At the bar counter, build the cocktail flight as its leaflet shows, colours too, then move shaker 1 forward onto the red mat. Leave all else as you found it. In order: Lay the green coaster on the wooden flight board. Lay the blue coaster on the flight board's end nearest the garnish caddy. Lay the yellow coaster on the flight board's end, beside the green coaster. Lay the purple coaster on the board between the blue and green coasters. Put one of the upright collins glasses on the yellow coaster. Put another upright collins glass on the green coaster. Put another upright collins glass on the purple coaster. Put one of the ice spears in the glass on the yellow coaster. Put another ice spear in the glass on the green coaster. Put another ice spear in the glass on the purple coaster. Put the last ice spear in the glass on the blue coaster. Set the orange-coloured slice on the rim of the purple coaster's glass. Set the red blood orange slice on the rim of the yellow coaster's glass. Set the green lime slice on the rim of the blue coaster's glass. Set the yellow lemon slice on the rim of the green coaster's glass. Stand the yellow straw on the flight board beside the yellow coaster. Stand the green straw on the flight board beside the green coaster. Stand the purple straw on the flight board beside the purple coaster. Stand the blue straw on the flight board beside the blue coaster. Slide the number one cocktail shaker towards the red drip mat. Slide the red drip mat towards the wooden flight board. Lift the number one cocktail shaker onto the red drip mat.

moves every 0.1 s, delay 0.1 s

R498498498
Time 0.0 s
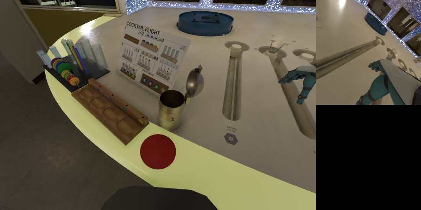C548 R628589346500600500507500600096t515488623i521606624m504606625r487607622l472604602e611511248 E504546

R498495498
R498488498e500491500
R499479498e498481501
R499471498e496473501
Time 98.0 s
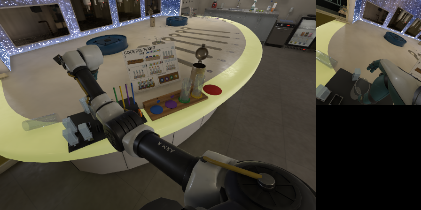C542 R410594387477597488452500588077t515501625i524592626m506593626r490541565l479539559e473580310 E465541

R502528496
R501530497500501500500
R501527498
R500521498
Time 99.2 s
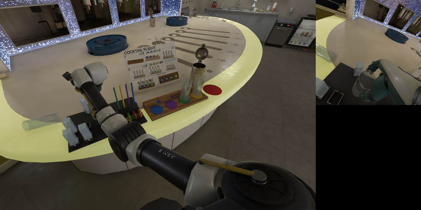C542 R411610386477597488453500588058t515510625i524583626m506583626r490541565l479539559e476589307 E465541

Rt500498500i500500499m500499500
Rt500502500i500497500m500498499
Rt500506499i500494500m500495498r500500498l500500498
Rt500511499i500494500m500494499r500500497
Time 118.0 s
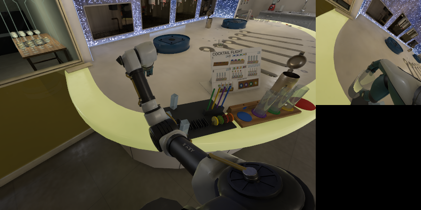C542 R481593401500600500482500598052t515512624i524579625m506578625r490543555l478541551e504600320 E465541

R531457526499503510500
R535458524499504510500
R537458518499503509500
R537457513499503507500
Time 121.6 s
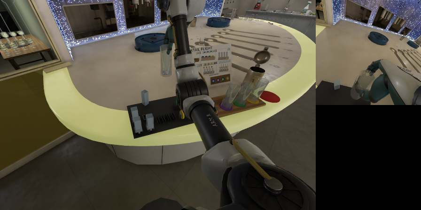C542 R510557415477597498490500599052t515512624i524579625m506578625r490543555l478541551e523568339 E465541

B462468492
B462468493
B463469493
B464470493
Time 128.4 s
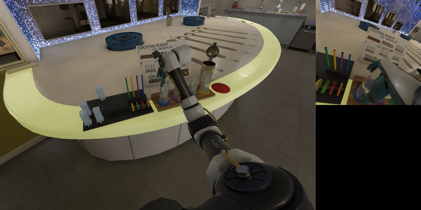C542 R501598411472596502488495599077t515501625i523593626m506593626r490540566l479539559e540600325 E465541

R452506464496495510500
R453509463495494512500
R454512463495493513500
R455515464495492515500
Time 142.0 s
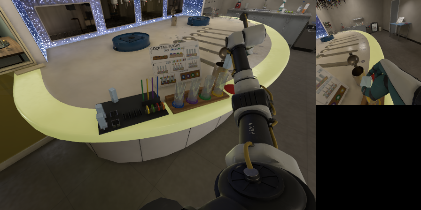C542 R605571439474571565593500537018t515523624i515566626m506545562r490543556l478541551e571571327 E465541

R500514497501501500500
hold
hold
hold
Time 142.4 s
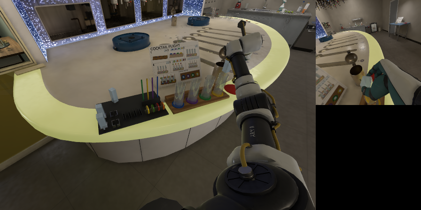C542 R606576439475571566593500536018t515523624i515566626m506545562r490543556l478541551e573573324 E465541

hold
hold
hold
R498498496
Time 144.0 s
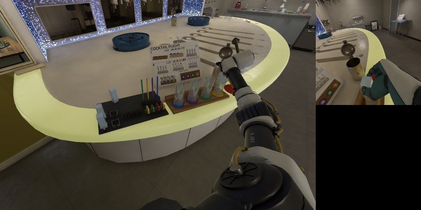C542 R605595439473571565593501537018t515523624i515566626m506545562r490543556l478541551e577580320 E465541

R499515497
R499507497
hold
hold
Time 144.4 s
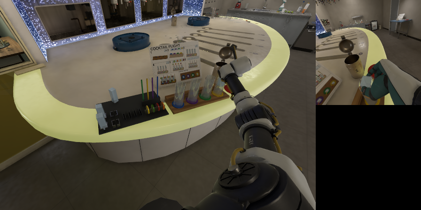C542 R605601439473571565593501537018t515523624i515566626m506545562r490543556l478541551e577582319 E465541

hold
hold
hold
R499497497
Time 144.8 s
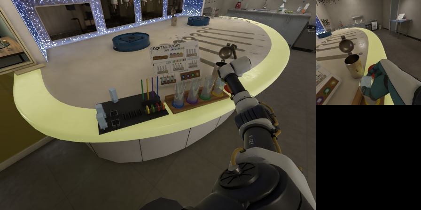C542 R605601439473571565593501537018t515523624i515566626m506545562r490543556l478541551e577582319 E465541

hold
hold
Rt501504500i501495499
Rt501500500i500499500
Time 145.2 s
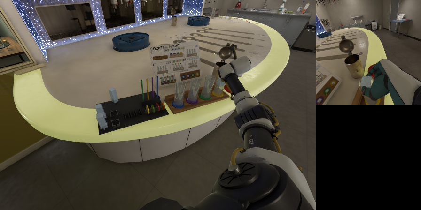C542 R605601439473571565593501537018t515523624i515566626m506545562r490543556l478541551e577582319 E465541

Rt500498500i500502500
Rt500496500i500504500
Rt500491500i500512500m500499503r500499502l500499501
Rt500495500i500510500m500499507r500496504l500498505
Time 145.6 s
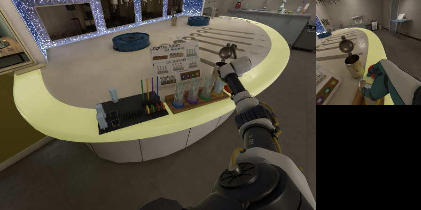C542 R605601439473571565593501537023t515519624i515570626m506545563r490543556l478541551e577582319 E465541

Rm500498507r500499505
Rm500500506r500499503
Rm500500505r500501504l501500502
Ri500499500
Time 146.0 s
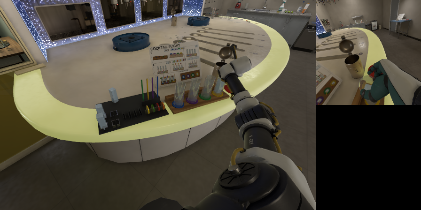C542 R605601439473571565593501537031t515515624i515578626m506543571r490541561l478539556e577582319 E465541

R499494497r500501503l500500502
R499487497m500500501r500500502l500500502
R494482498
R486483498501498500500r500499501l501500502
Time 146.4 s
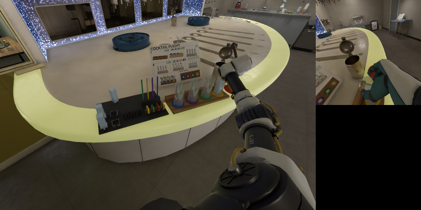C542 R605599439473571565593501537030t515515624i515578626m506543574r490541564l478539558e577582319 E465541

R473486497500497500500r500499501
R460485496500496500500
R450484495500495500500
R445485495500495500500
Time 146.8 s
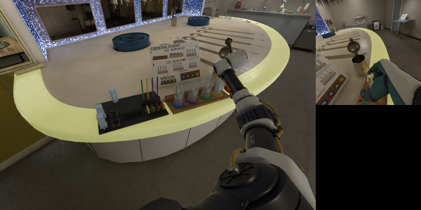C542 R593593439471571564591501541030t515515624i515578626m506543574r490540566l479539560e578582319 E465541

R443486493500495500500
R442488492500495500500
R442490491500495500500
R442491490500496500500
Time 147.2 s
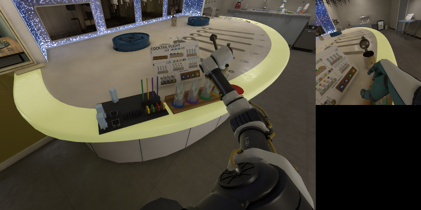C542 R572589436467571562589500546030t515515624i515578626m506543574r490540566l479539560e574586319 E465541

R441492489500496500500
R442493488500496500500
R442495487500495500500
R443496486500495500500
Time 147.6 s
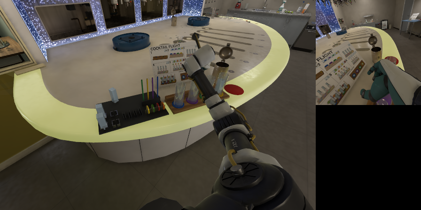C542 R549586432464571560586500551030t515515624i515578626m506543574r490540566l479539560e562594322 E465541

R444497485500495500500
R443497484500496500500
R443498483500496500500
R443500482500495501500
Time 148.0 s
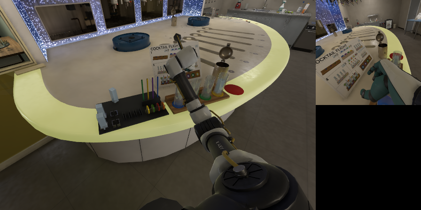C542 R526586427461571558583500556030t515515624i515578626m506543574r490540566l479539560e546601323 E465541

R444501482500495500500
R444502481500495500500
R444502481500495500500
R444503481500495501500
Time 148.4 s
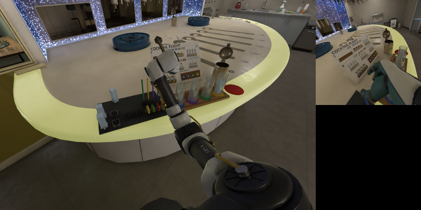C542 R504587420457571555579500561030t515515624i515578626m506543574r490540566l479539560e528606321 E465541

R445505481500496500500
R444506481500496500500
R444507482500495500500
R445508483500495500500
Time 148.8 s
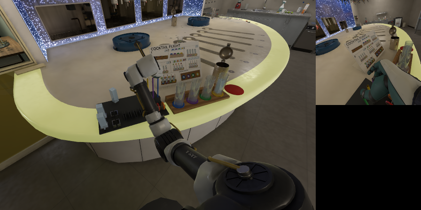C542 R482589414454571553575500566030t515515624i515578626m506543574r490540566l479539560e509608315 E465541

R445510485500495500500
R445512487500495500500
R445515490500495501500
R446519495501495501500
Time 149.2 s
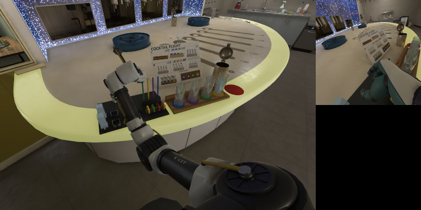C542 R461594409450572549571500571030t515515624i515578626m506543574r490540566l479539560e494608308 E465541

R450524501501496500500
R455528508500496500500
R464527512500497500500
R476523512
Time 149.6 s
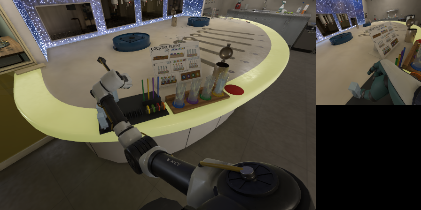C542 R442605411448572546567500575030t515515624i515578626m506543574r490540566l479539560e485604304 E465541

R487515508
R495505504
R499499500
hold
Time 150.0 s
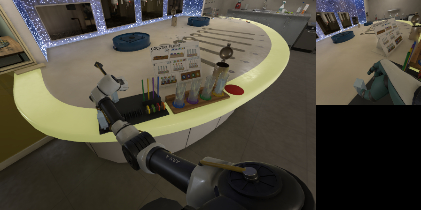C542 R436610414447571546566500575030t515515624i515578626m506543574r490540566l479539560e484601305 E465541

hold
hold
hold
hold
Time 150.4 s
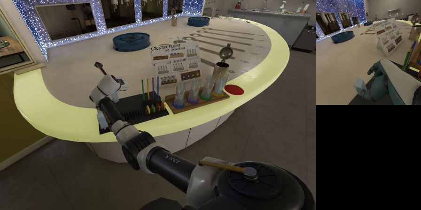C542 R436610414447571546566500575030t515515624i515578626m506543574r490540566l479539560e484600306 E465541

R501498499
R501498500
hold
hold
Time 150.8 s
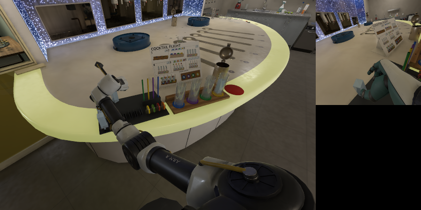C542 R437610414447571546566500575030t515515624i515578626m506543574r490540566l479539560e484600306 E465541

hold
R495505502
R490512507501501501500
R485518512501502500500
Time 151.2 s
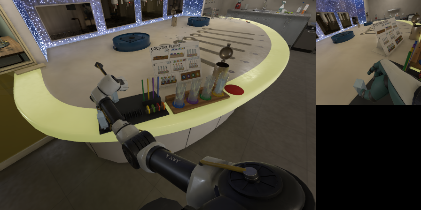C542 R436612415447571546566500575030t515515624i515578626m506543574r490540566l479539560e484600306 E465541

R483519514501502500500
R485518512
R489514508
R494506504
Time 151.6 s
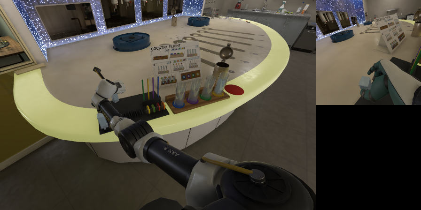C542 R430620421448571548568500573030t515515624i515578626m506543574r490540566l479539560e481591311 E465541

hold
hold
hold
hold
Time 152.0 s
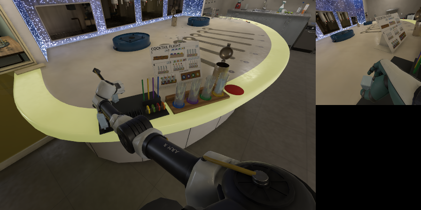C542 R429621422448571548568500574030t515515624i515578626m506543574r490540566l479539560e480588313 E465541

hold
Rt500506500i500492500
Rt500512500i500486500
Rt500512500i500486500
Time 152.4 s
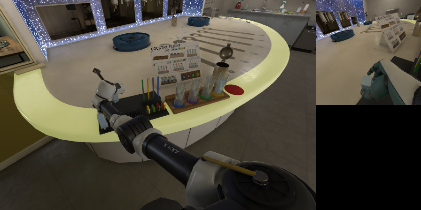C542 R429621422448571548568500574025t515518624i515573626m506543574r490540566l479539560e481588313 E465541

Rt500511500i500492499
Rt501501499i501494498
Rt501505498i502490497m500500497r500500498l500500498
Rt501507498i502489497r500500497
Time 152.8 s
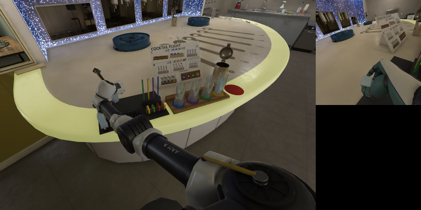C542 R429621422448571548568500573018t515522625i515567626m506543574r490540566l479539560e480588313 E465541

Rt500511498i501490498m500500497r500500497l501500497
Rm500500497r500500497
Rm500500497r500500497l501500498
Rt501509498m500500497r500500497l500500498
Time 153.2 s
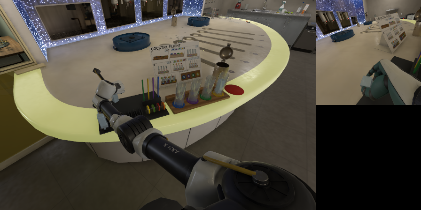C542 R429621422448571548568500573017t515523624i515566626m507544570r490540562l479539556e481588313 E465541

hold
Rm500500497r500501497l500500498
hold
R500498497t501510498m500500497l500501498
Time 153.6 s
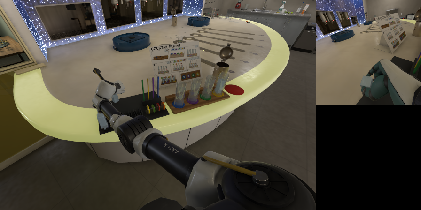C542 R429621422448571548568500574017t515522624i515566626m507544566r490541558l479539554e481588313 E465541

Rr499501498l500501498
hold
Rm500501499l500501499
Rr500502499
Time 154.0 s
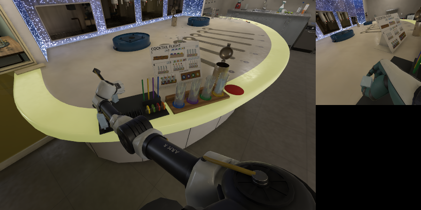C542 R429621422448571548568500573017t515523624i515566626m507544564r490542556l479541552e481588312 E465541

hold
R500491498
R500480498
R501470499500501500500
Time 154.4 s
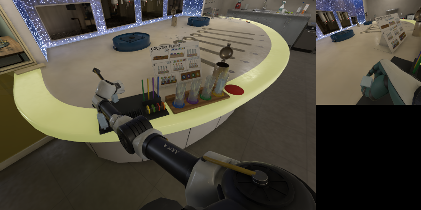C542 R429620421448571548568500574018t515523624i515566626m507545563r490543556l478541551e480588312 E465541

R504465502500502500500
R513463508500503500500
R525462515500504500500
R537464520500505500500
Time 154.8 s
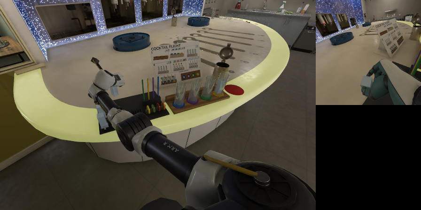C542 R432607424449571549570500572018t515523624i515566626m507545563r490543556l478541551e480586313 E465541

R546467520500505500500
R552471516500505500500
R555474511501505500500
R556477507501505500500
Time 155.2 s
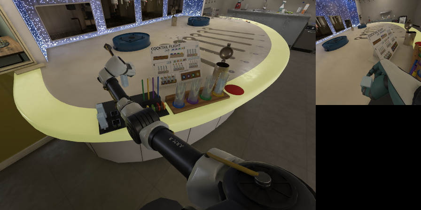C542 R450595431452571552574500567018t515523624i515566626m507545563r490543556l478541551e486585319 E465541

R557480504500505500500
R558482501500505500500
R558483499500505499500
R559484497500504499500
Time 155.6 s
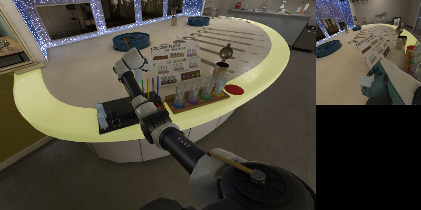C542 R473589433456570556579500562018t515523624i515566626m507545563r490543556l478541551e497591322 E465541

R559485495500504500500
R560486494500504500500
R560486493500504500500
R560486492500504500500
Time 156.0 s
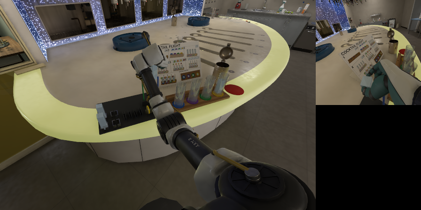C542 R497584432459570558582500557018t515523624i515566626m507545563r490543556l478541551e511596325 E465541

R559487491500504500500
R559488491500504500500
R559488492500504499500
R560488492500505499500
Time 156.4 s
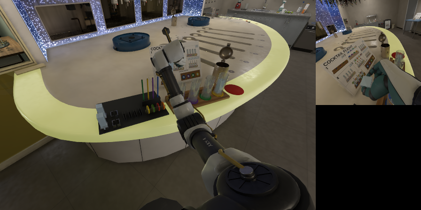C542 R520580429462570560585500553018t515523624i515566626m507545563r490543556l478541551e530598326 E465541

R560488492500505500500
R559488493500504500500
R560487494500504500500
R560488496500504500500
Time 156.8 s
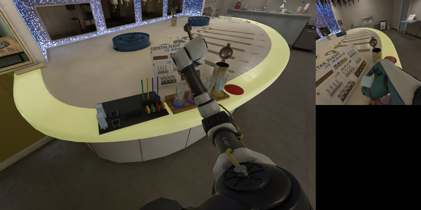C542 R544576427466570563588500548018t515523624i515566626m507545563r490543556l478541551e553595325 E465541

R560488497500505500500
R559489499500505500500
R556490502500505500500
R550493504500505500500
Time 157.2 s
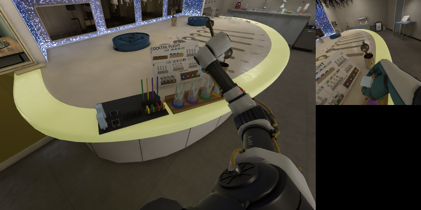C542 R567573427470570565591500542018t515523624i515566626m507545563r490543556l478541551e576583319 E465541

R537498505500504500500
R523504504500503500500
R509510501
R502510499500501499500
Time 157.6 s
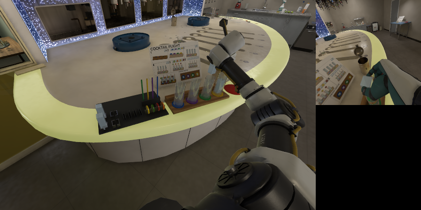C542 R580573429473570566593500537018t515523624i515566626m507545563r490543556l478541551e585574315 E465541

hold
R499501498
hold
hold
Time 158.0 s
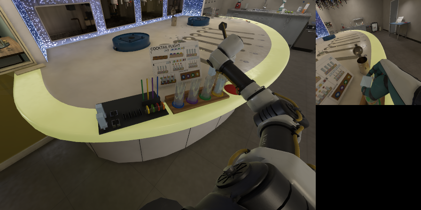C542 R581576429474571566593500537018t515523624i515566626m507545563r490543556l478541551e587573314 E465541

hold
hold
hold
hold
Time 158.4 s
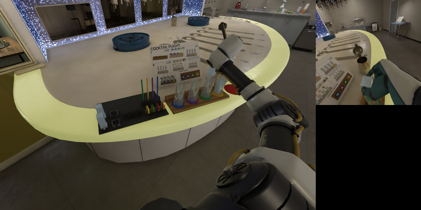C542 R581576429474571566593500537018t515523624i515566626m507545563r490543556l478541551e587573314 E465541

hold
hold
R500504499
R500512500500501500500
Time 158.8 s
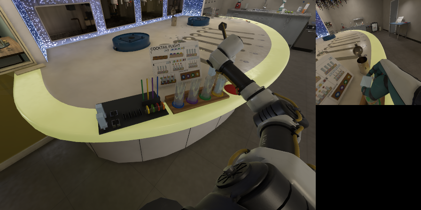C542 R581576429474571566593500537018t515523624i515566626m507545563r490543556l478541551e587573314 E465541

R501521500
R500527499
R500531498
R499533497
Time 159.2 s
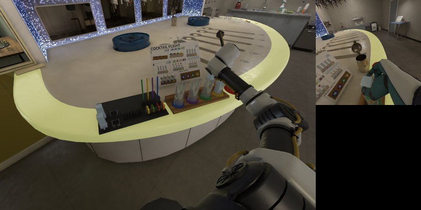C542 R581585430475571566593500536018t515523624i515566626m507545563r490543556l478541551e587576313 E465541

R499531497
R499528498
R499522498
R500515498
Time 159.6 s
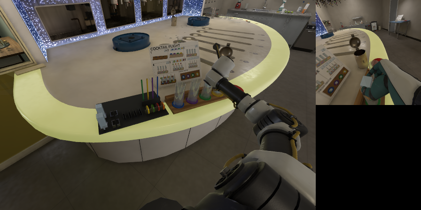C542 R581598430475571566593500536018t515523624i515566626m507545563r490543556l478541551e588580311 E465541

R500507498
hold
hold
hold
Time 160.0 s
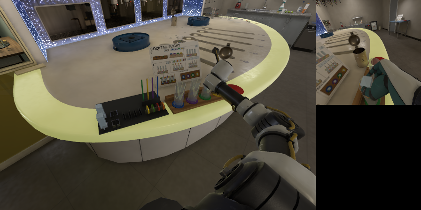C542 R581601430475571566593500536018t515523624i515566626m507545563r490543556l478541551e587582310 E465541

Rt501505499i501495499
R499498499t501500500i500499500
Rt500498500i500502500
Rt500496500i500504500
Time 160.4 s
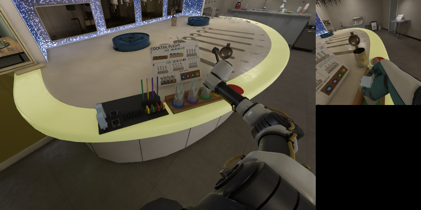C542 R581601430475571566593500536019t515521624i515567626m507545563r490543556l478541551e587582310 E465541

Rt500490500i500513499m500500502r500499502l500499502
Rt500494500i500511499m500500506r500496504l500499504
Rt500498500i500506500m500498507r500499505l500499503
Rt500502500i500501500m499499507r500499503l501499505
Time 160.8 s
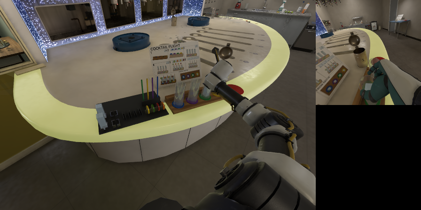C542 R581601430475571566593500536032t515514624i515578625m507544567r490541559l478540554e587583310 E465541

R499494498m499500505r500501504
R499487498l501499504
R494484498500499500500r500500503l500500502
R485486499500498500500l500500501
